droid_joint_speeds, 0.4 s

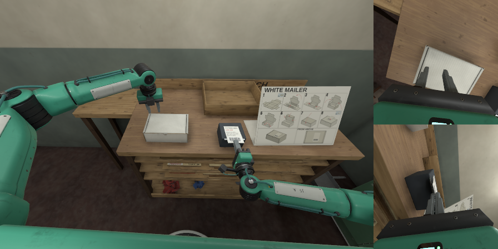R joints 42 53 -89 126 -46 -75 12, 542 -206 84, 100 3 -7, 7 1 100, 0. L joints 87 36 -90 87 81 -84 64, 687 200 146, 13 1 -99, 22 -98 2, 36. Torso joints 675. Base. Head 3 46. Camera 137 3 618, 69 3 -72, 5 -100 0

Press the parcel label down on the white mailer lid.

[0.21, -0.44, 0.12, 0.10, 0.46, -0.32, -0.48, 1.00, 0.00, 0.00, 0.00, -0.01, 0.00, 0.00, -0.01, 0.67, 0.002, 0.000, 0.000, 0.000, 0.00, 0.00]
